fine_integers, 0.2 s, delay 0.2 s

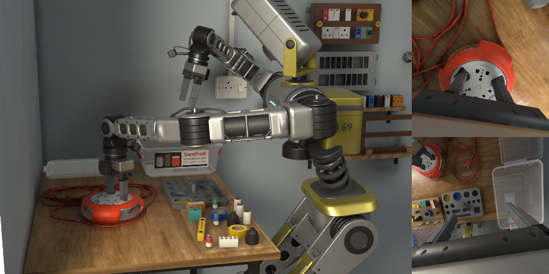R 335 -269 281, 25 5 -97, 17 -98 0, 110. L 553 4 47, -1 0 -100, -59 81 0, 55. Base. Camera 474 1605 594, -10 -97 -23, -99 10 1
33459,-26909,28079,-30804,-2703,-4055,11000,55309,402,4657,9691,-29812,-15,5453,0,0,0

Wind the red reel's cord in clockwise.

33460,-26915,28078,-30803,-2703,-4055,11000,55035,1563,9458,9159,-30018,63,4902,2,-1,-1
